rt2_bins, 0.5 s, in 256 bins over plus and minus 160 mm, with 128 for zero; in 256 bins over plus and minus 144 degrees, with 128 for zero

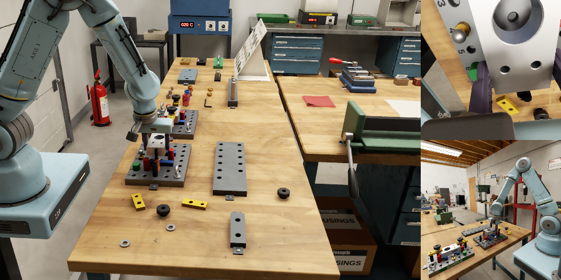R 388 170 77, 0 10 -99, 100 1 0, 54. Base. Camera 617 -812 600, -4 89 -45, 100 5 2

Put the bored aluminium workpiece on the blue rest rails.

0 127 128 121 128 128 128 100 128 128 128
